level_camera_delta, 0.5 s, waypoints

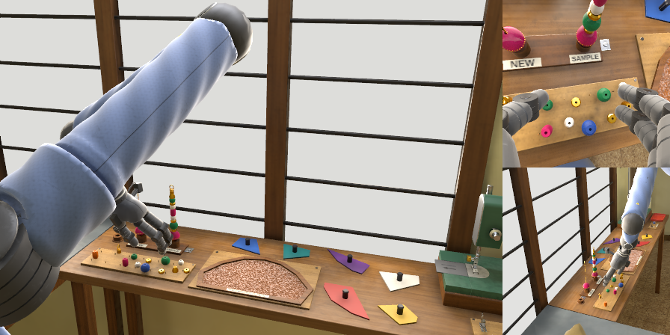R -277 622 1128, 33 89 30, 86 -16 -48, 90, tips 0 -61 177, 15 51 178, -15 51 178. Camera 1493, 0 33 94, 100 -1 0

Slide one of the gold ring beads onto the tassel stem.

R517508480499515500458t500520490i500476482m500476482
